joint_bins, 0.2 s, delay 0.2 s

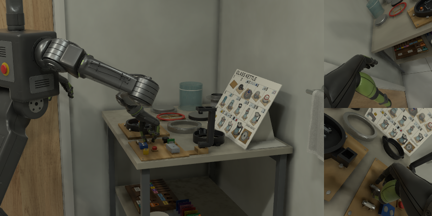R joints 50 58 -81 115 23 -81 102, 440 -288 15, 0 1 -100, 82 -57 -1, 9, tips 15 29 125, 15 63 125, 6 43 74, -10 40 66, -21 39 59. L joints 12 33 0 121 37 -91 5, 445 287 118, -2 2 -100, -97 22 2, 96, tips 15 12 123, 21 -106 124, 4 -106 125, -13 -107 122, -28 -104 102. Torso joints 455. Base. Camera -1010 -1511 623, 76 60 -24, 62 -78 0

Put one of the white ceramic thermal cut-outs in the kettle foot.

128 128 128 128 128 128 128 24 128 128 128 128 128 128 128 128 128 128 128 128 128 128 128 128 128 128 128 128 128 128 255 128 128 128 128 128 128 128 128 128 128 128 128 128 128 128 128 128 128 128
